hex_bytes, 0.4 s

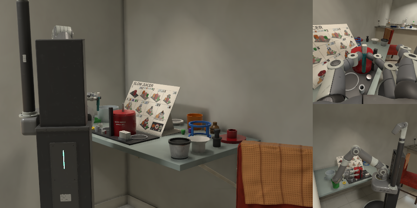R -347 370 2298, 94 7 -35, -35 2 -94, 8, tips 0 -19 175, 30 96 176, 0 13 178, -30 108 170. Base. Camera 1317, 0 17 98, 100 1 0

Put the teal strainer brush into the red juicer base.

4937ED78CA5A8AF7D9FFF800800800800800800800800800800800800800800800
